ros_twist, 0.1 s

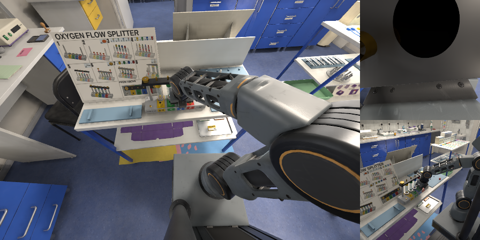R 374 158 55, 35 4 -94, 10 -100 0, 18. Base. Camera 7 165 495, 52 -1 -86, -1 -100 0

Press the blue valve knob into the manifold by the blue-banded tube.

twist: {linear: {x: 0.000, y: 0.001, z: -0.026}, angular: {x: -0.03, y: 0.00, z: 0.00}}
gripper: {position: 0.000}
cmd_vel: {linear: {x: 0.000, y: 0.000}, angular: {z: 0.00}}
